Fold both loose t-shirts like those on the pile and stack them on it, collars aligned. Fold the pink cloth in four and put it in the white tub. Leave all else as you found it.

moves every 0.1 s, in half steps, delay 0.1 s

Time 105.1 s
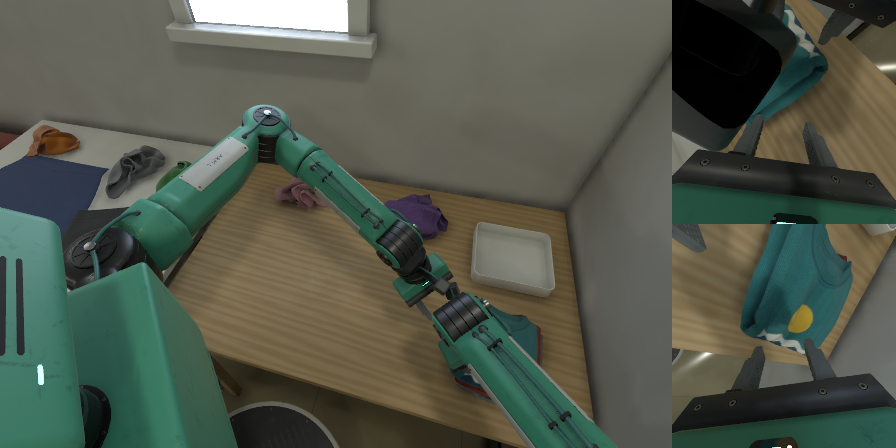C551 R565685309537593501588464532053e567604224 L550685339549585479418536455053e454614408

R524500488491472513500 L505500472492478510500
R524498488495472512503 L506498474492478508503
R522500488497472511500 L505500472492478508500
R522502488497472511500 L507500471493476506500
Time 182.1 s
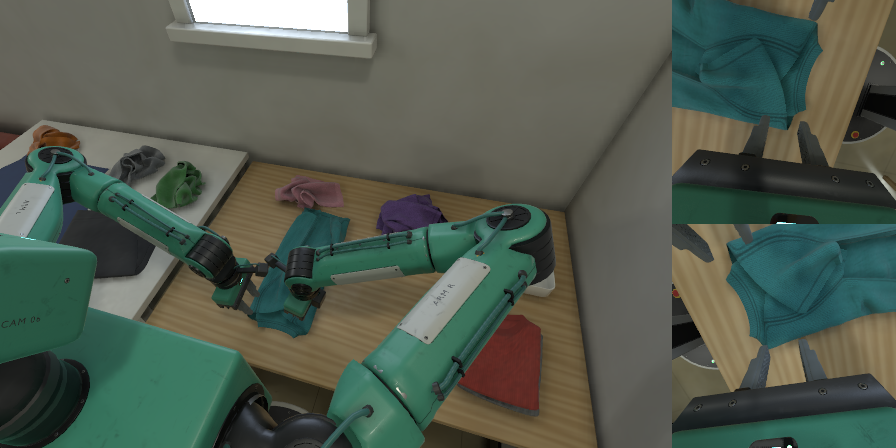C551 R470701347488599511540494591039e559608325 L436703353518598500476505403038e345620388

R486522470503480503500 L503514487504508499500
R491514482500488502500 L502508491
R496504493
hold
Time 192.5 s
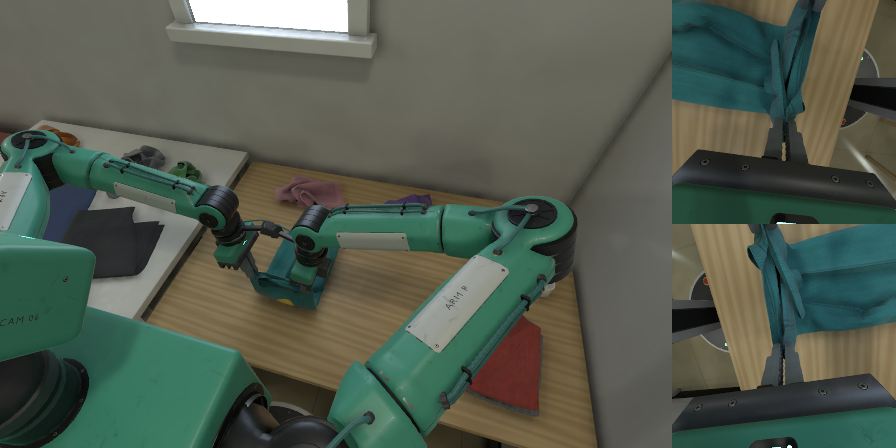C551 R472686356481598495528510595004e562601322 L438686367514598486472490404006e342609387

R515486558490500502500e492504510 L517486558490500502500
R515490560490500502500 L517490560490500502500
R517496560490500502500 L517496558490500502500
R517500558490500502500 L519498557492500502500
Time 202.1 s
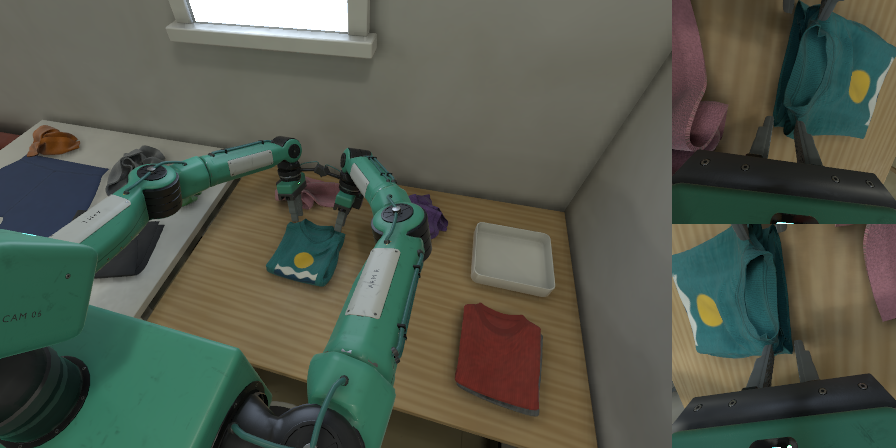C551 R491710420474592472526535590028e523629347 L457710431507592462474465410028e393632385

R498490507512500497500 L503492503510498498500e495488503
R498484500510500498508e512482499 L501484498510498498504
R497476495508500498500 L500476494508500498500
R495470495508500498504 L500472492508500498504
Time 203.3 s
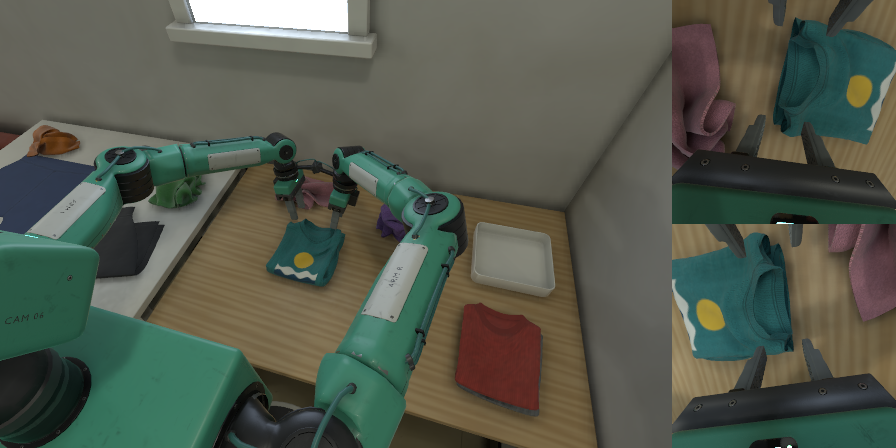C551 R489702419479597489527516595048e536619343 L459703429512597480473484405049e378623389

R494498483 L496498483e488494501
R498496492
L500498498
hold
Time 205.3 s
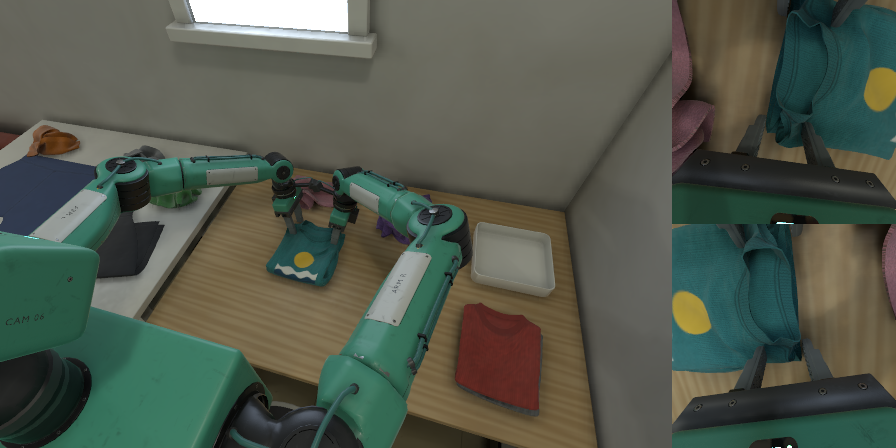C551 R489715414479597492527514595048e538625341 L456715426513597482472486405049e375630389

hold
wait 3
R500502498 L500502498
R498504499 L499504496
R497506497 L501506496
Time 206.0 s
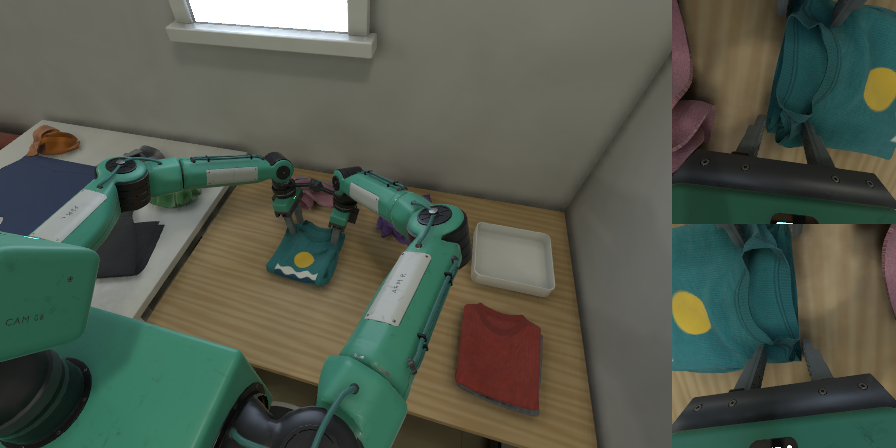C551 R489715414479598492528514595048e538625341 L456715426513597482472486405049e375630389

R497506497 L501506496
R499506496 L501506496
R497506497 L500506498
R497506497 L500506498
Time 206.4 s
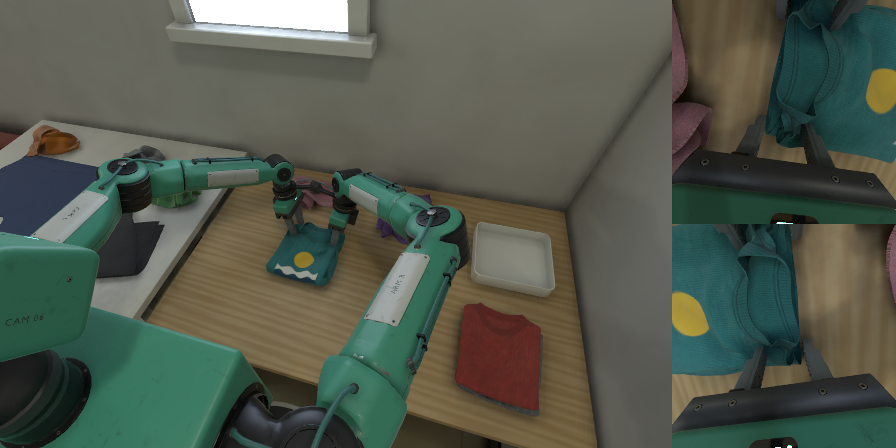C551 R489716414479598492527514595048e537626341 L457717425513597482472486405048e375631389

L499506496
hold
hold
hold
R497506497498500500495 L499506496498500500495
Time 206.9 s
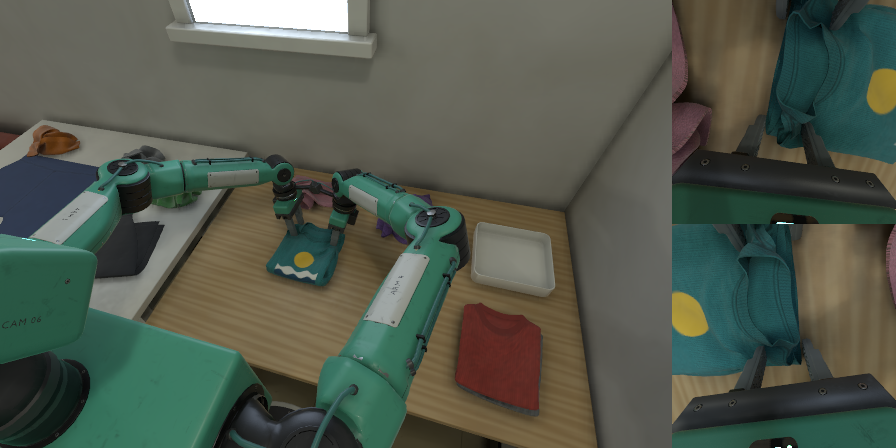C551 R489717414480598492528514595048e537626341 L457717425513598482472487405049e376631389

R496506493496500501500 L499506494496500501500
R498504490494500501495 L498506490494500501490
R497504488494500501500 L498504490494500501500
R495506489494500501494 L497504488494500501494
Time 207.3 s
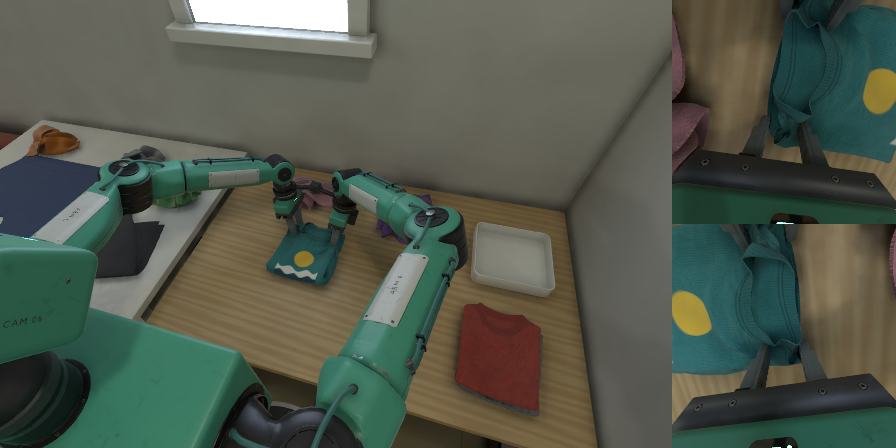C551 R489717414479597490528516595039e537626342 L457717425512597480473484405039e376631388

R495506489494500501500 L497504486492500502500
R495504489494500501494 L498504490492500502495
R495504487492500502500 L498504490494500501500
R498504490493500504495 L498504490494500501494
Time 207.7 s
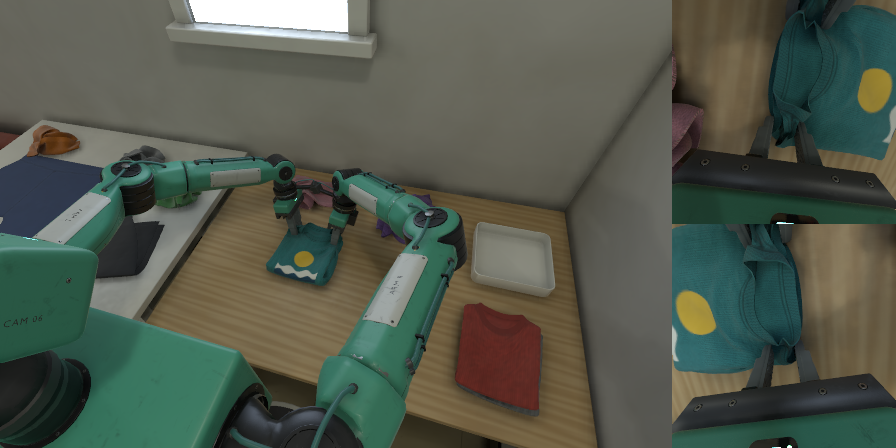C551 R488717412478597486528519594028e536627342 L456717424511596476473480406029e377632388

R497504488 L497504488494500501500
R497504488494498501494 L498504490494500501495
R497504488492498502500 L497504488494500501500
R496504491494500501491 L495504489494500501490
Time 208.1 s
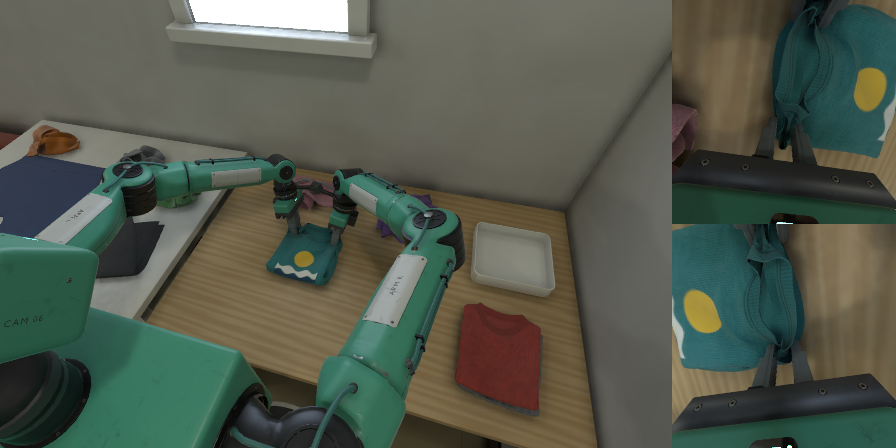C551 R488717411477596482527524593019e536628342 L456717422510596473473476407020e378632388

R498506490494500501491 L495504489495500503490
R498506492496500501494 L496506493495500503494
R499504494498500499494 L499506494496500501494
R500506494 L499504496500500500494
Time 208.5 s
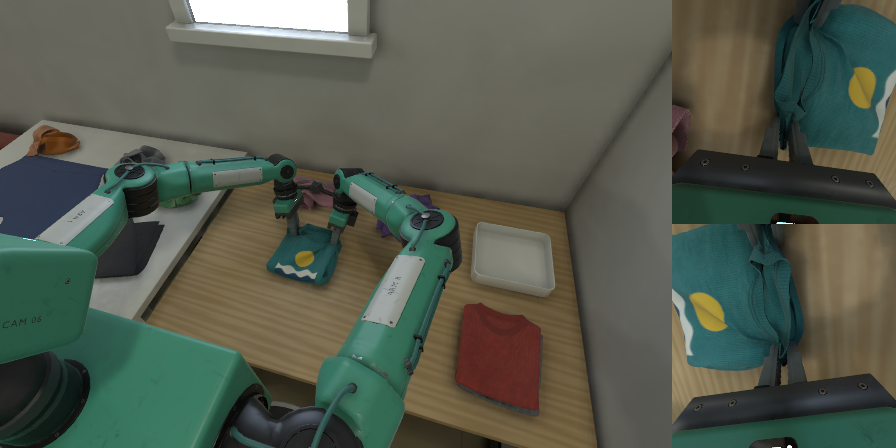C551 R487716410475595479527527592009e535629342 L456717421509595469473472408011e379633388

L497506497500500500495
L497506497500500500495
L499506494500500500495
hold
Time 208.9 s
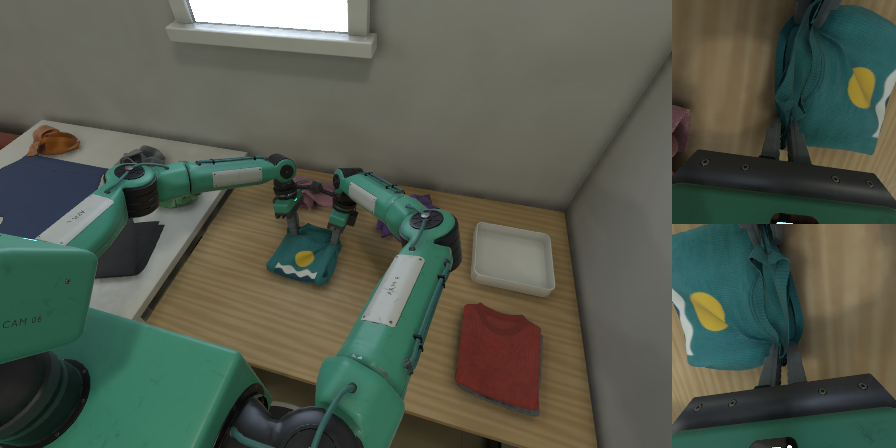C551 R487716410476595479527527592008e535628342 L456717421510595469473473408010e379633388

hold
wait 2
R497494488502502500500 L496492491502502501500
R495482481504502499500 L494480485504502501500
R497474478506502499500 L493472481506502499500
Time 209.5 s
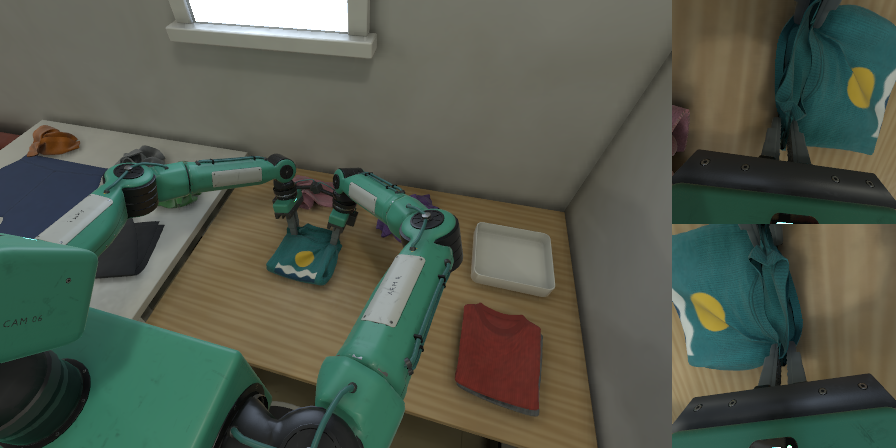C551 R487716410476595480527527592008e536628342 L455716421509595470473473408010e378633388

R497468478505502497500 L493466481506502499500
R495464481503502497500 L493464481504504499500
R495464481504502499500e516472492 L494462483504504499500e484474504
R495464481506504499500 L493462481506502499500e483472504
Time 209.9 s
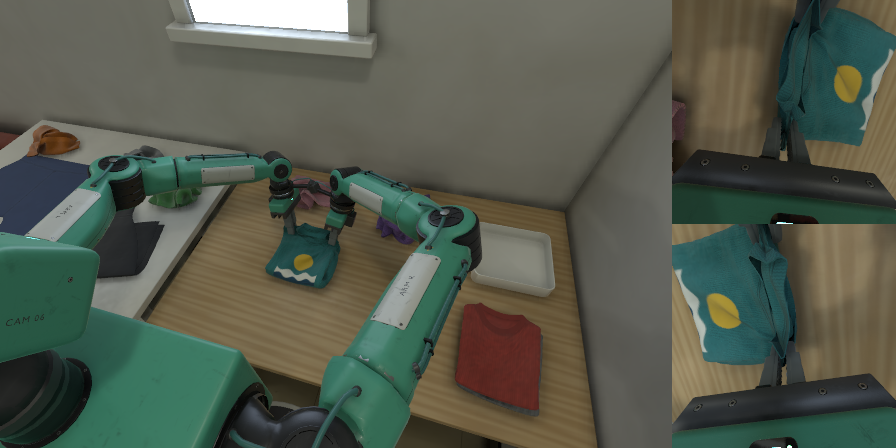C551 R486710406477596484529523593007e542623339 L454710417509596473471477407010e371628389

R495462481506504499500 L493462479506502499500e480476503
R495462481504502499500 L495462479504502499500e484478502
R495460481504500499500 L495460479504502499500
R497458480501498498500 L492458477501500498500
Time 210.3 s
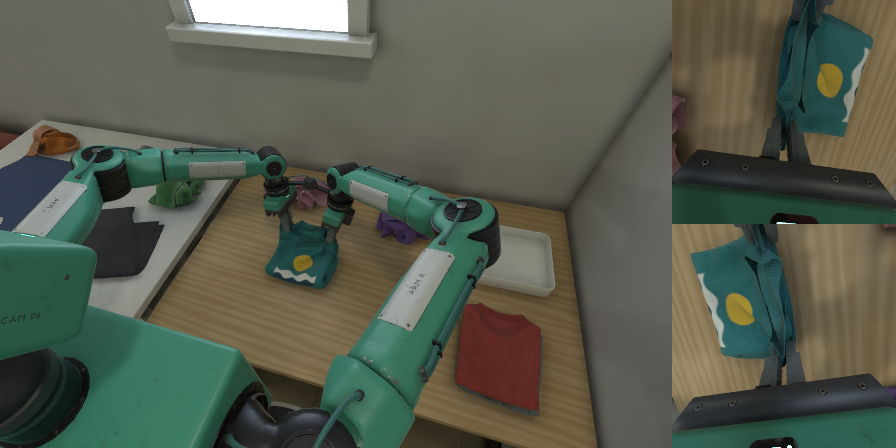C551 R485702402478597488531519593007e547615336 L453702413510597477469481407010e366621390

R497456478499496496500 L494456475500496498500
R495452479497492497500 L494452475498492499500
R497450478497492497500 L495450472498492499500
R498448476497492497500e503470497 L495448470498492499500e480474501
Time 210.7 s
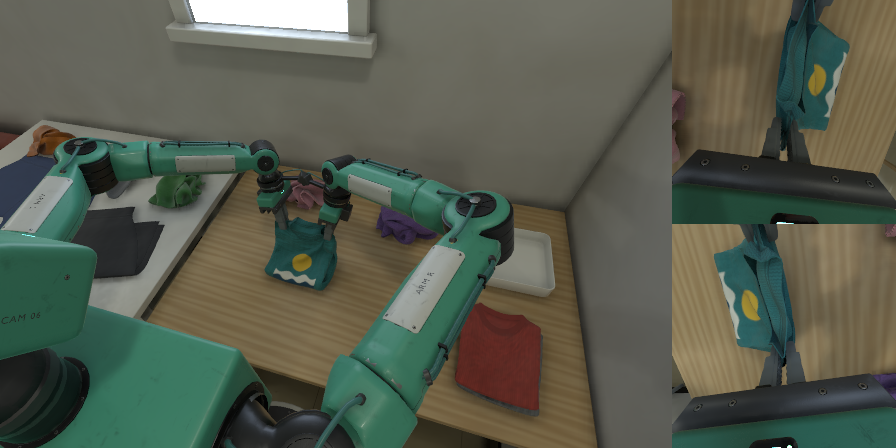C551 R484692398480597488529518594007e549610334 L452692408512597477471482406010e361617390

R500448475497492497500e501470498 L497448470497494497500e482472501
R500448477495492497500e500472498 L496450468497494497500
R500452477495492497500 L498452468498492499500
R501456481497492497500 L498454469498492499500
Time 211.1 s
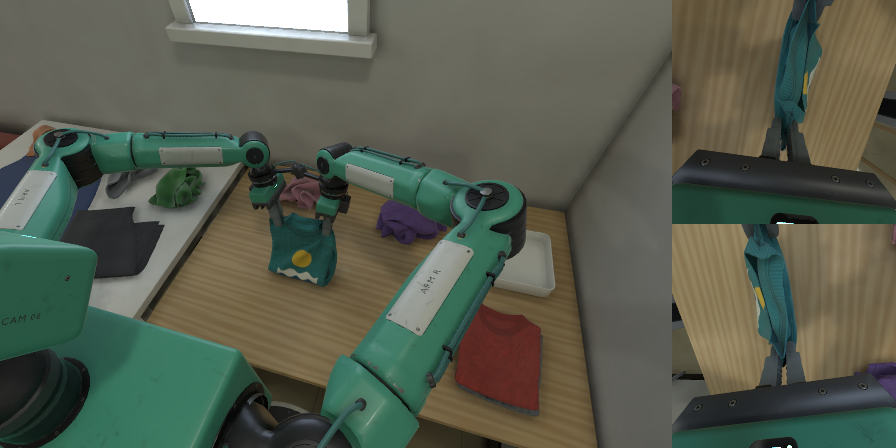C551 R484682393483597484524520595007e551603333 L451682402515596476476480405010e355610390

R504458483497492497500 L498458469496492499500
R506462484495488497500 L500464469495488497500
R507466486493484496500 L504466468493484496500
R509468485493482496500 L507468469493482496500
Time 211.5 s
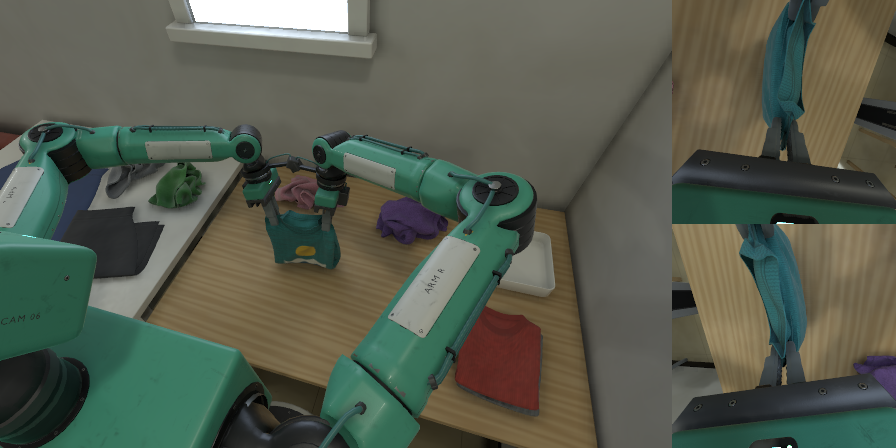C551 R485673390487597480517522596007e551598331 L451673396518595475483478404010e352607389

R513468484493482496500e491484504 L511470468493482498500
R516470483493482496500e492482502 L516470465491482498500
R518470483492480494500 L518470465491480496500
R521472484490480494500 L520472466493480496500e502488500
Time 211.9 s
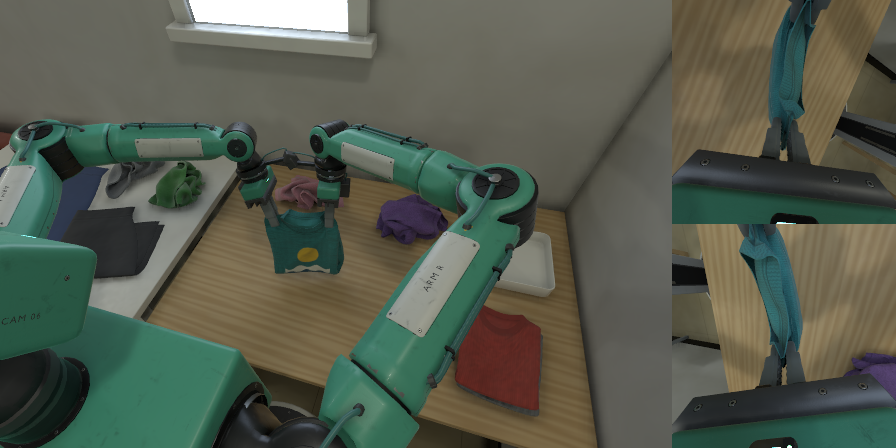C551 R487666387493596474505527596007e550594331 L454666389524593472495473404009e350605389

R521474486491482496500 L522474466493482496500
R525476485493482496500 L526476463491482496500
R527478485493482496500 L528478462491482496500
R527480485492480494500 L529480462493482496500
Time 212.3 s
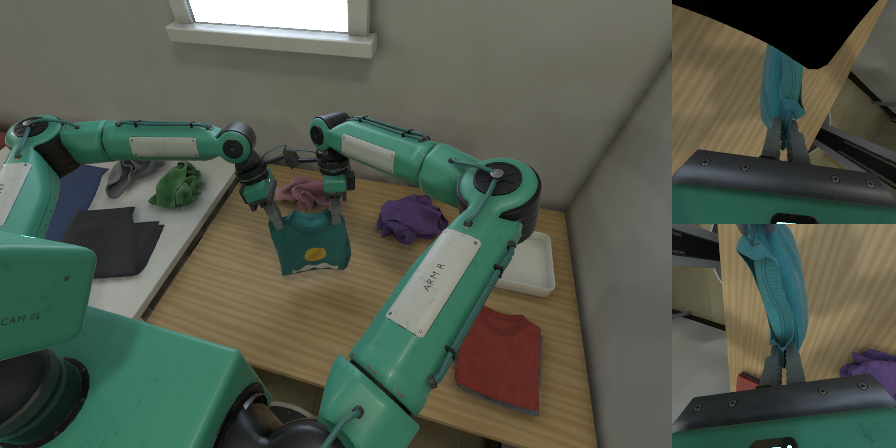C551 R492661384500594467493533594007e550592331 L459661382531590471507467406009e350603389

R528482487493482496500 L528484464493482498500
R516488492495490497500 L517490477496488499500
L504494493
hold
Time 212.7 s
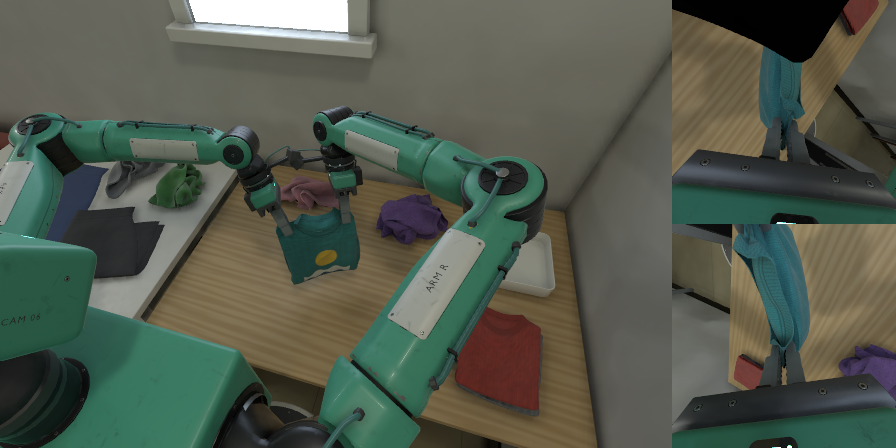C551 R498658382507593463483538591007e551590330 L464658375536588471518463409009e352602389

hold
hold
hold
hold
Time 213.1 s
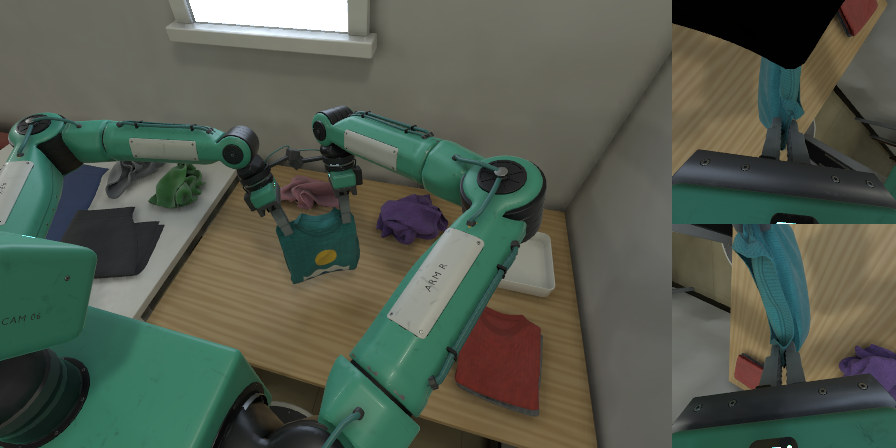C551 R497658382507593463483538591007e551590330 L464658375536588470518462409009e352602389

hold
hold
hold
hold
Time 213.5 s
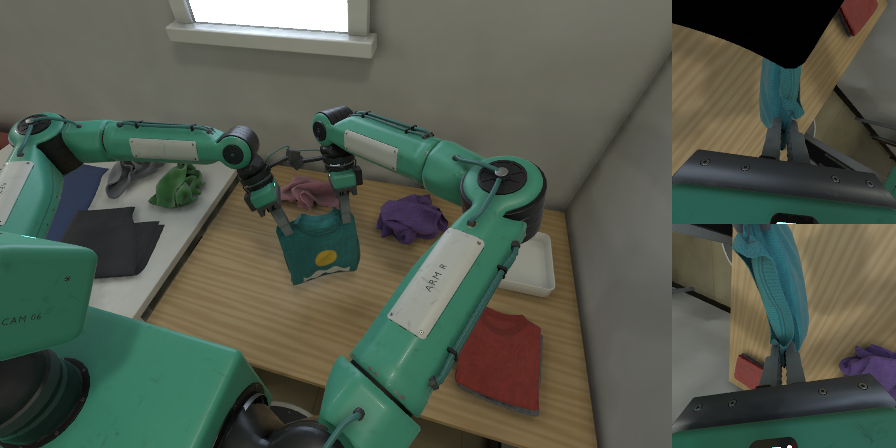C551 R497658382507593463483538591007e551590330 L464658375536588470518462409009e352602389

hold
hold
hold
B500500495
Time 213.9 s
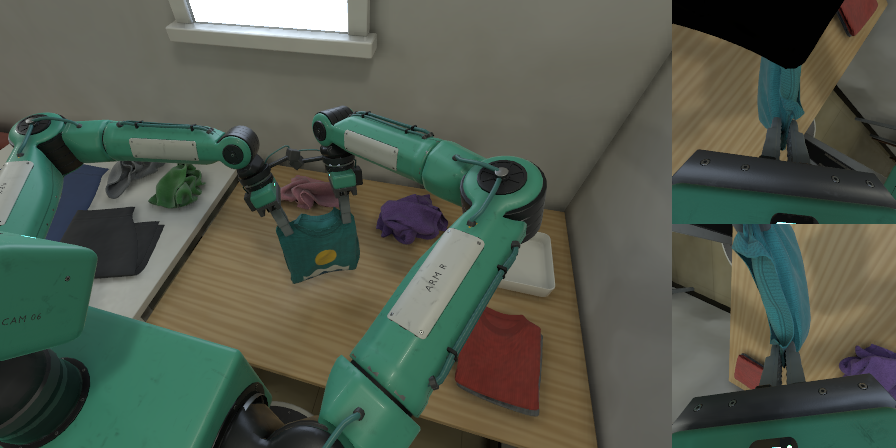C551 R497658382507593463483538591007e551590330 L464658375536588470518462409009e352602389

B502500484
B503500470
B504500456
B505500444
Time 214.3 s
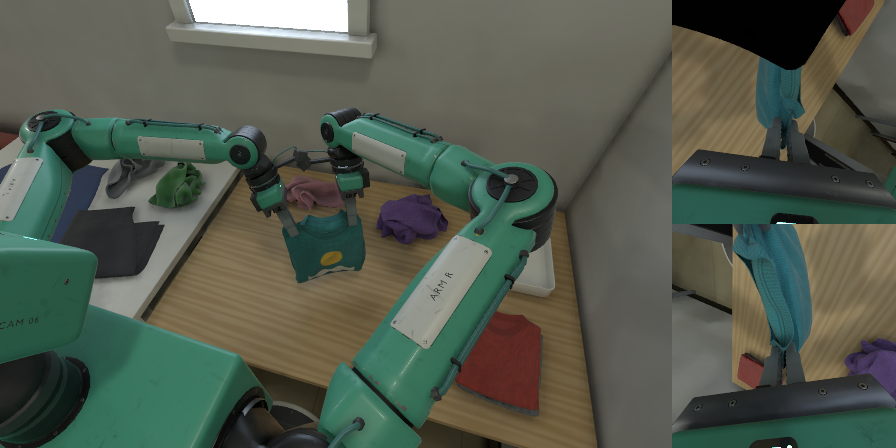C551 R503658379506593462487538592007e554590325 L469658374535588469513462408009e358602393

B507500436
B507500431
R500498498 B507500426
B507500427
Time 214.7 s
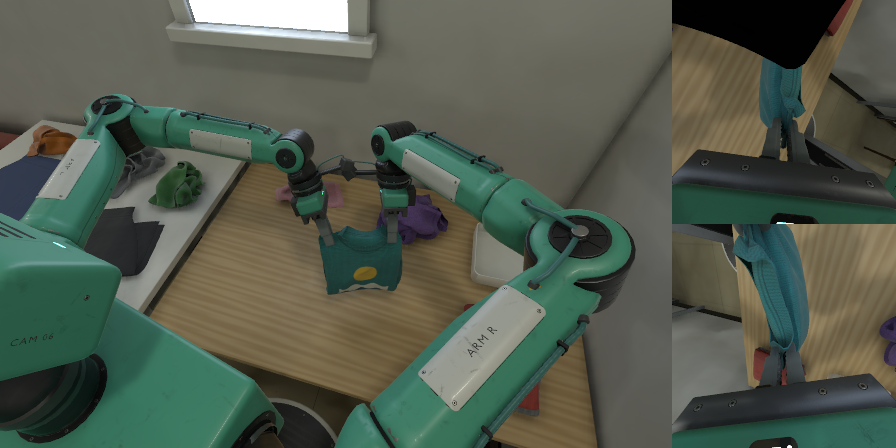C551 R525658364498593462504538592007e565590302 L492658366529588463496462407009e386602405

B507500431
B506499438
B506499446
B504500459
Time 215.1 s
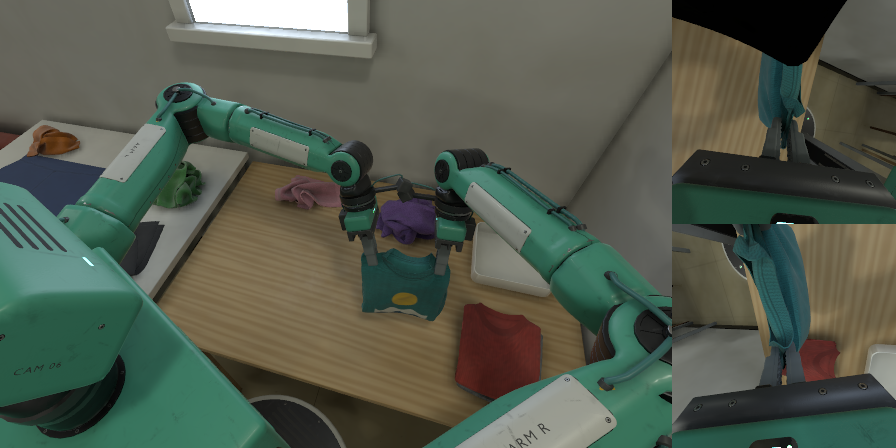C551 R547658343490593463523538590007e573590274 L514658352520588458478462410009e418602412

B503500472
B501500487
hold
hold
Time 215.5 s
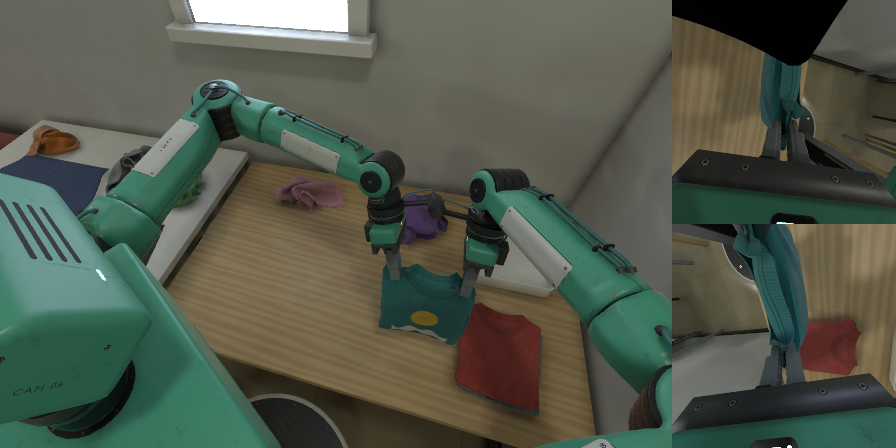C551 R555658333487593465531538587007e574590262 L523658344516588456470462412009e433601413

hold
hold
hold
hold
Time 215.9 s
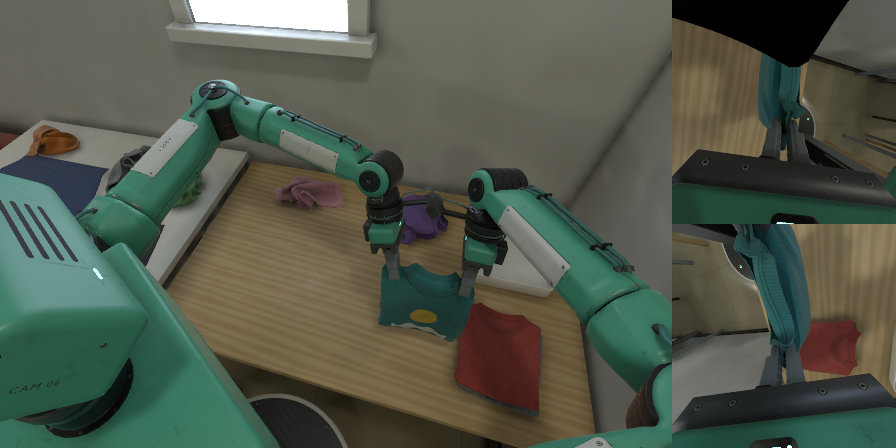C551 R554658333487593464531538587007e574590262 L522658345517588456470462412009e432602413

hold
hold
hold
hold
